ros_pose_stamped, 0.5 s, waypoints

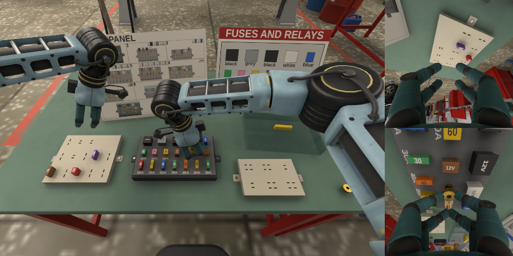R 420 -13 71, 2 -30 -95, 100 5 0, 16, tips 18 -16 129, 19 17 130, -19 5 126, -19 -5 126. L 468 314 160, -17 47 -87, -94 -35 0, 25, tips 19 20 131, 19 -21 131, -19 -21 131, -19 20 131. Base. Head 0 52. Camera 130 2 544, 62 0 -78, 0 -100 0
right_pose: {position: {x: 0.4203, y: -0.0130, z: 0.0706}, orientation: {x: 0.681, y: 0.716, z: -0.106, w: 0.113}}
right_gripper: {position: 0.0161}
right_thumb: {thumb_x: 0.0178, thumb_y: -0.0156, thumb_z: 0.1291}
right_index: {index_x: 0.0186, index_y: 0.0167, index_z: 0.1297}
right_middle: {middle_x: -0.0186, middle_y: 0.0048, middle_z: 0.1259}
right_ring: {ring_x: -0.0186, ring_y: -0.0049, ring_z: 0.1258}
left_pose: {position: {x: 0.4679, y: 0.3141, z: 0.1596}, orientation: {x: -0.792, y: 0.553, z: 0.212, w: 0.146}}
left_gripper: {position: 0.0246}
left_thumb: {thumb_x: 0.0191, thumb_y: 0.0201, thumb_z: 0.1306}
left_index: {index_x: 0.0186, index_y: -0.0207, index_z: 0.1309}
left_middle: {middle_x: -0.0186, middle_y: -0.0207, middle_z: 0.1313}
left_ring: {ring_x: -0.0186, ring_y: 0.0200, ring_z: 0.1307}
base: {forward: 0.0000, left: 0.0000, turn_left: 0.000}
head: {pan: -0.001, tilt: 0.899}

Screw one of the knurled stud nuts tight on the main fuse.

right_pose: {position: {x: 0.4052, y: -0.0029, z: 0.0699}, orientation: {x: 0.971, y: 0.182, z: -0.152, w: 0.030}}
right_gripper: {position: 0.0012}
right_thumb: {thumb_x: 0.0181, thumb_y: 0.0096, thumb_z: 0.1160}
right_index: {index_x: 0.0186, index_y: -0.0229, index_z: 0.1038}
right_middle: {middle_x: -0.0186, middle_y: -0.0211, middle_z: 0.1076}
right_ring: {ring_x: -0.0186, ring_y: 0.0211, ring_z: 0.1067}
left_pose: {position: {x: 0.4678, y: 0.3138, z: 0.1596}, orientation: {x: -0.792, y: 0.553, z: 0.213, w: 0.146}}
left_gripper: {position: 0.0245}
left_index: {index_x: 0.0186, index_y: -0.0202, index_z: 0.1309}
left_middle: {middle_x: -0.0186, middle_y: -0.0208, middle_z: 0.1314}
left_ring: {ring_x: -0.0186, ring_y: 0.0204, ring_z: 0.1308}
base: {forward: 0.0002, left: 0.0000, turn_left: 0.000}
